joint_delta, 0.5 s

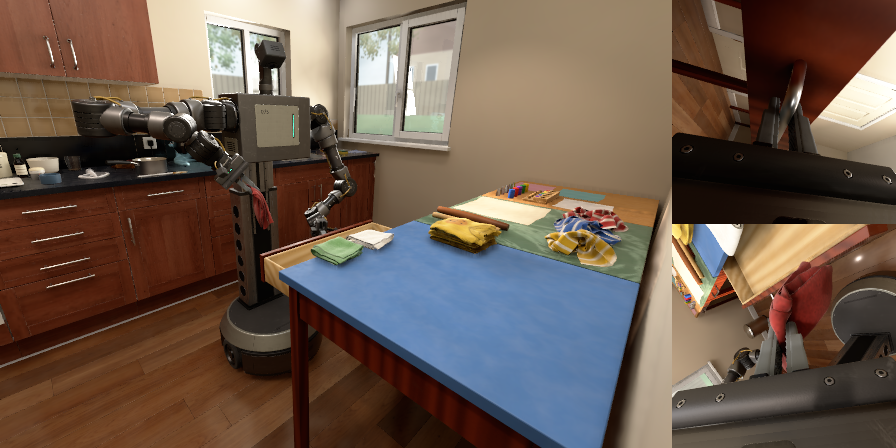R joints 85 82 -93 140 -42 6 -16, 368 -263 1019, 21 67 -71, -21 -68 -70, 7. L joints 18 22 -106 89 70 -8 -58, 394 43 757, 87 -48 -10, 10 -1 99, 12. Torso joints 769. Base. Camera 1320 -784 1266, -68 65 -33, 69 73 2

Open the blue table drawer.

R501500500501498499502493 L476505514519496512466488
